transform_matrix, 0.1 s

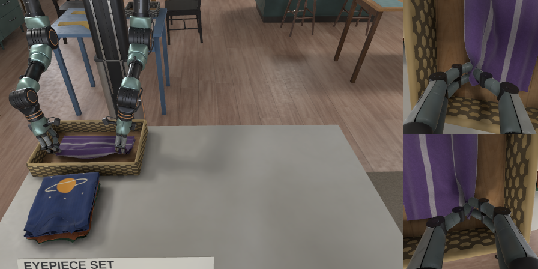R 497 -132 50, 16 25 -95, 99 1 17, 0, tips 0 -8 145, 12 4 147, -12 8 146. L 495 132 50, 17 -25 -95, -99 -1 -17, 2, tips 0 13 145, 12 -5 147, -12 -7 148. Base. Camera 1349 452 872, -75 1 -66, 1 100 0
right matrix: -0.052 0.985 0.163 0.497 0.968 0.009 0.251 -0.132 0.246 0.171 -0.954 0.050; gripper: 0.000; thumb: 0.000 -0.008 0.145; index: 0.012 0.004 0.147; middle: -0.012 0.008 0.146
left matrix: -0.034 -0.985 0.168 0.495 -0.968 -0.009 -0.252 0.132 0.250 -0.171 -0.953 0.050; gripper: 0.002; thumb: 0.000 0.013 0.145; index: 0.012 -0.005 0.147; middle: -0.012 -0.007 0.148
base: 0.000 0.000 0.000

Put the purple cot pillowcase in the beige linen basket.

right matrix: -0.052 0.985 0.163 0.496 0.968 0.009 0.251 -0.132 0.246 0.171 -0.954 0.049; thumb: 0.000 0.002 0.141; index: 0.012 -0.005 0.143; middle: -0.012 0.000 0.143
left matrix: -0.034 -0.985 0.167 0.495 -0.968 -0.009 -0.252 0.132 0.250 -0.171 -0.953 0.049; gripper: 0.000; thumb: 0.000 0.002 0.141; index: 0.012 0.003 0.143; middle: -0.012 0.003 0.143
